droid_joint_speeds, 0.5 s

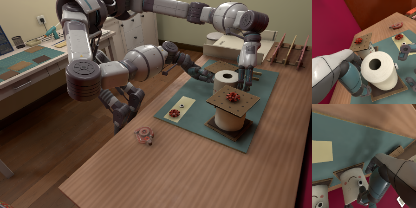R joints 105 48 -94 125 8 -65 -44, 765 -113 886, 97 -26 -4, 15 68 -71, 31, tips 24 21 137, 24 92 135, 9 55 93. L joints 110 12 -71 61 91 -66 -34, 893 -124 899, 0 0 -100, -24 97 0, 65, tips 21 -15 153, 30 -100 155, 6 -101 155. Torso joints 359. Base. Camera 951 -938 1396, -42 67 -61, 88 47 -9

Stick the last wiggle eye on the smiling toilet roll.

[0.37, 0.19, 0.00, -0.14, 1.65, 0.14, -0.66, 0.76, 0.002, 0.003, -0.005, 0.000, 0.000, 0.000, 0.000, 0.000, 0.000, 0.00, 0.00, 0.00, 0.00, 0.00, 0.00, 0.00, 0.44, 0.000, 0.000, 0.000, 0.000, 0.000, 0.000, 0.000, 0.000, 0.000, -0.003, 0.000, 0.000, 0.000]
